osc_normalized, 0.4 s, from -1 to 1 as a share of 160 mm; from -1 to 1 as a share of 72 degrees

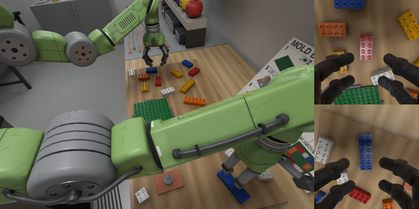R 550 -272 940, 0 1 -100, -99 -15 0, 40, tips 18 -31 146, 18 25 146, -18 25 146, -18 -25 146. L 524 299 940, 0 0 -100, 93 -36 0, 40, tips 18 30 146, 18 -25 145, -18 -25 145, -18 25 145. Base. Camera 329 -362 1356, 17 67 -72, 94 -34 -9

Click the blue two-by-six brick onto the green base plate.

[0.000, 0.000, 0.000, 0.000, 0.000, 0.000, 0.21, 0.000, -0.051, 0.008, 0.000, 0.091, 0.015, 0.000, 0.091, 0.015, 0.000, -0.085, 0.015, 0.000, 0.000, 0.000, 0.000, 0.000, 0.000, 0.21, 0.000, 0.051, 0.008, 0.000, -0.091, 0.015, 0.000, -0.091, 0.015, 0.000, 0.091, 0.015, 0.000, 0.000, 0.000]
